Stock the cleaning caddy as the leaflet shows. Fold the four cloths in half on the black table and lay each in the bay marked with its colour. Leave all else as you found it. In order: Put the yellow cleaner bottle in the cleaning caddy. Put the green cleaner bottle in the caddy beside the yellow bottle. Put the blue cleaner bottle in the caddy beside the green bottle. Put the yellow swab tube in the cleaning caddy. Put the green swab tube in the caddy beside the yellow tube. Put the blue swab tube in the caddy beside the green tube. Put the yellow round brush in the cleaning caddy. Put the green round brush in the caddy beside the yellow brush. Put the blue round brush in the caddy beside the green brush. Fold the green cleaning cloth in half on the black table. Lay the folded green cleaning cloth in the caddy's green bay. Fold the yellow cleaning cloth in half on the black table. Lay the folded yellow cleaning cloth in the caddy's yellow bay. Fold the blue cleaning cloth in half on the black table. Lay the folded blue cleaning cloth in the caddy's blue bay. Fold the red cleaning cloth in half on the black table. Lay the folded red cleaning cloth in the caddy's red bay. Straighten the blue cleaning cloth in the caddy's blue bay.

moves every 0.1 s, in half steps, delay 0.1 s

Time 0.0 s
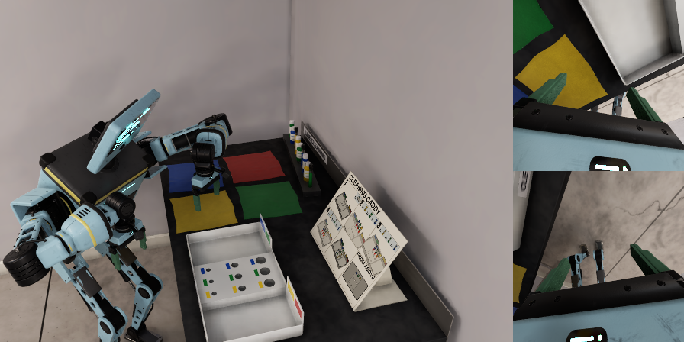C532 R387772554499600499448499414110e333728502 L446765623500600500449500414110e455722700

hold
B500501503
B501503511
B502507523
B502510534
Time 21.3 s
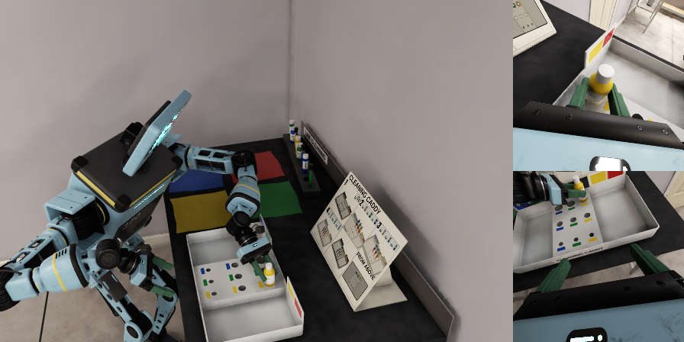C532 R427768522575564513517500401110e313745495 L503786542549549428417500444035e482744658

hold
L500504500
hold
hold
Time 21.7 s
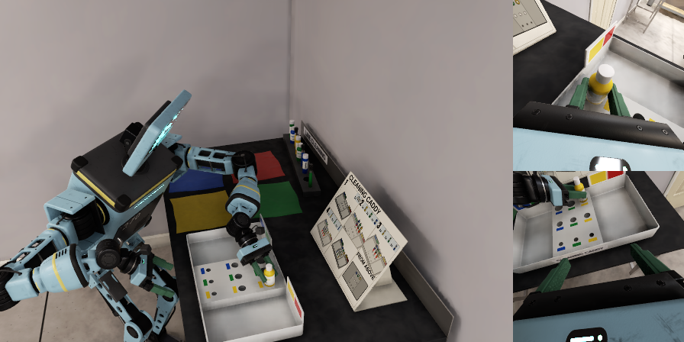C532 R427768522575564513517500401110e313745495 L503787542549549428417500444035e482745658

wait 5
L500502498
L500504498
L500506500
L500508500
hold
L500510500
hold
hold
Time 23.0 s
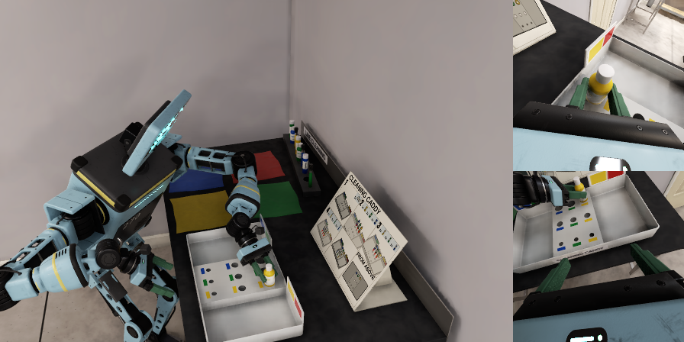C532 R427767522576564513517500401110e313745495 L503787542549549428417500444035e482745658

hold
L500512500
L500516500
L500518500
L500522500
L500524500
L500526500
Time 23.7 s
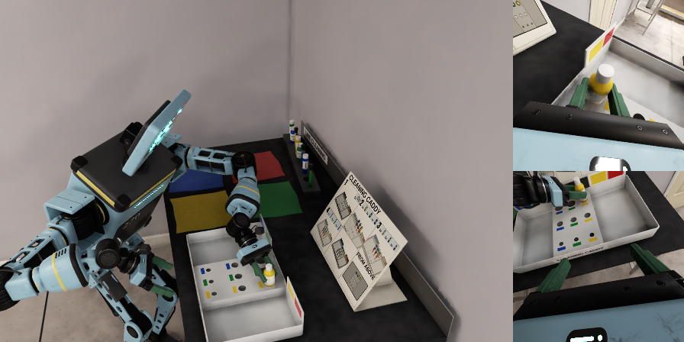C532 R427767523576564513517500401110e313745495 L503787542549548427417500444035e482745658

L500526500504500502500
hold
L500528500
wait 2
L500524500
L500522500
L500516500
L500512500
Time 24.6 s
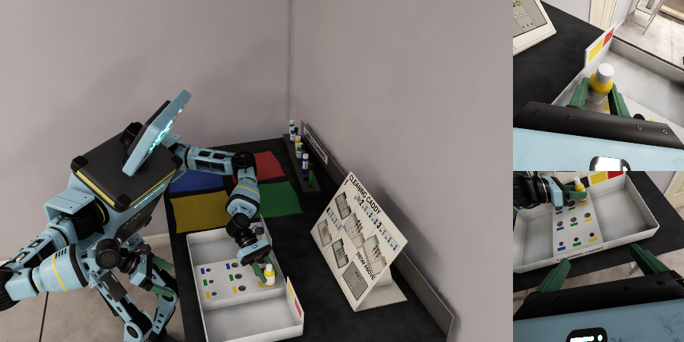C532 R427767522576564513517500401110e313745495 L504787542550548427417500443035e482746658

L500506500
L500500500
L500498500
L500496500
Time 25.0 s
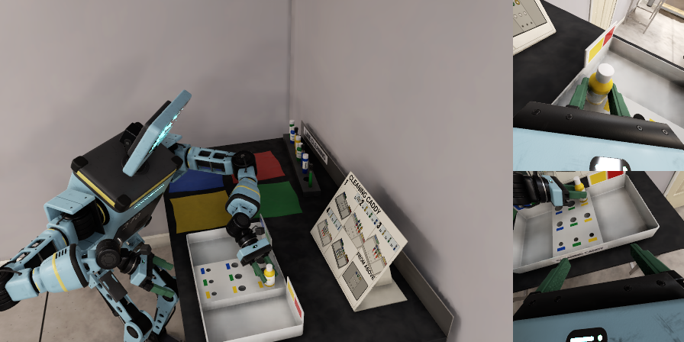C532 R427768522575564513517500401110e313745495 L504787542549549428417500444035e482745658

hold
L500496500
hold
hold
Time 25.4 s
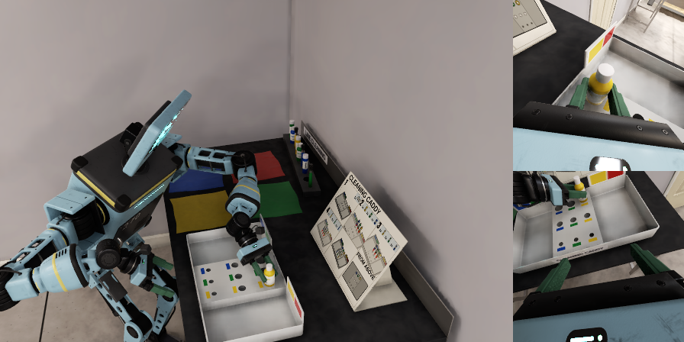C532 R427767522575564513517500401110e313745495 L504787542549550428417500443035e482744658

L500502500
L500504500
L500504500
L500504500
hold
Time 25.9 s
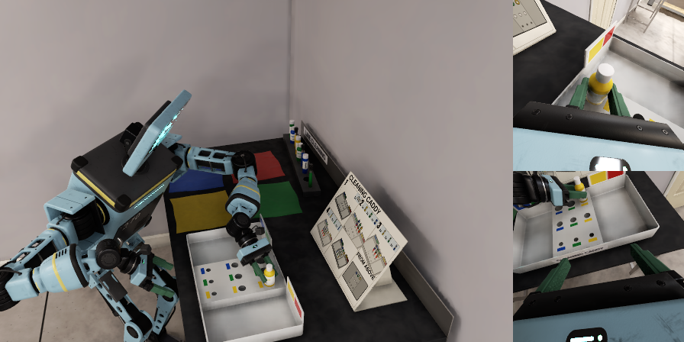C532 R427768522575564513517500401110e313745495 L504787542549550428417500444035e482745658

hold
L500502500500500500511
hold
hold
